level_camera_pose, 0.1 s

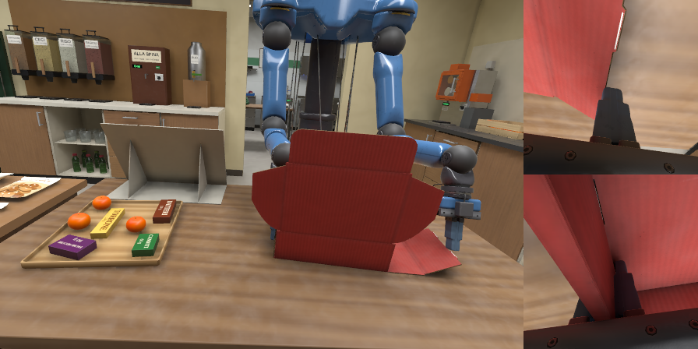R 67 398 660, -4 94 -34, 99 0 -13, 14. L 517 366 603, -4 94 -34, 99 -1 -13, 0. Base. Camera 424, 2 32 95, 100 -6 0
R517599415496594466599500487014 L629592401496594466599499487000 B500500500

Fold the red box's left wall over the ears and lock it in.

R517600415496594466599500487008 L625588401495594466599500487000
